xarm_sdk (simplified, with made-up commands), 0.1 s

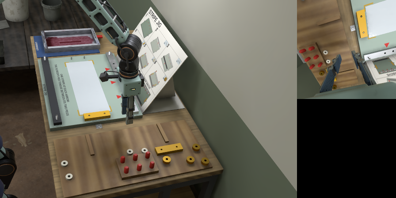R 560 -141 99, 5 0 -100, -1 100 0, 43. Base. Camera 241 -1023 943, 32 71 -63, 94 -32 12
arm.set_servo_cartesian([559.9, -141.0, 99.2, 180.0, 3.0, -179.7])
arm.set_gripper_position(265)
base.move(0.0, 0.0, 0.0)

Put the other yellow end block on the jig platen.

arm.set_servo_cartesian([601.9, -182.7, 99.2, 180.1, 4.8, -179.7])
base.move(-0.1, 0.0, 0.0)
